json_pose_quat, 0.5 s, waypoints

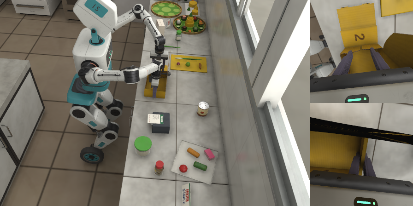R 466 -99 24, -1 -7 -100, -5 -100 7, 12. L 479 122 79, 1 0 -100, 100 -4 1, 61. Base. Camera 478 -1504 1434, 0 69 -73, 100 6 5
{"right": {"position": [0.466, -0.099, 0.024], "rotation": [0.033, 0.999, -0.027, -0.003], "gripper": 0.012}, "left": {"position": [0.479, 0.122, 0.079], "rotation": [0.001, 0.723, 0.691, 0.004], "gripper": 0.061}, "base": [0.000, 0.000, 0.000]}

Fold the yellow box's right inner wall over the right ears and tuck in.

{"right": {"position": [0.467, -0.102, 0.018], "rotation": [0.085, 0.996, -0.027, -0.003], "gripper": 0.035}, "left": {"position": [0.479, 0.123, 0.071], "rotation": [0.001, 0.723, 0.691, 0.002], "gripper": 0.062}}
